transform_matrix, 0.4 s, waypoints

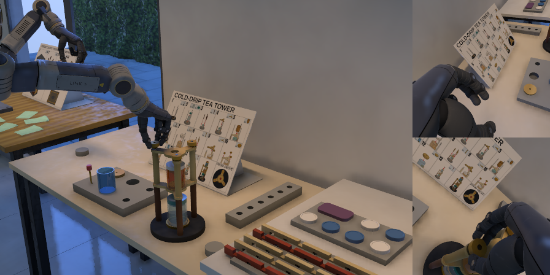R 430 -481 267, 1 0 -100, 98 21 1, 20, tips 16 30 124, 24 64 125, 6 65 125, -10 43 56, -22 42 51. L 463 157 396, -24 -35 -91, -82 58 0, 32, tips 15 -24 124, 24 -70 125, 6 -70 125, -10 -40 66, -21 -39 60. Base. Camera -240 -1643 772, 56 76 -35, 80 -60 -2
right matrix: -0.215 0.977 0.014 0.430 0.977 0.215 -0.002 -0.481 -0.005 0.013 -1.000 0.267; gripper: 0.020; thumb: 0.016 0.030 0.124; index: 0.024 0.064 0.125; middle: 0.006 0.065 0.125; ring: -0.010 0.043 0.056; little: -0.022 0.042 0.051
left matrix: -0.523 -0.817 -0.244 0.463 -0.740 0.577 -0.347 0.157 0.424 -0.001 -0.906 0.396; gripper: 0.032; thumb: 0.015 -0.024 0.124; index: 0.024 -0.070 0.125; middle: 0.006 -0.070 0.125; ring: -0.010 -0.040 0.066; little: -0.021 -0.039 0.060
base: 0.000 0.000 0.000

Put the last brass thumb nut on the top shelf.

right matrix: 0.199 0.980 0.001 0.430 0.980 -0.199 -0.004 -0.481 -0.003 0.002 -1.000 0.267; gripper: 0.005; thumb: 0.016 0.042 0.121; index: 0.023 0.059 0.123; middle: 0.006 0.059 0.123; ring: -0.010 0.043 0.055; little: -0.021 0.040 0.053
left matrix: -0.523 -0.817 -0.244 0.463 -0.739 0.577 -0.348 0.157 0.425 -0.001 -0.905 0.396; gripper: 0.033; thumb: 0.015 -0.023 0.124; index: 0.024 -0.071 0.125; ring: -0.010 -0.040 0.065
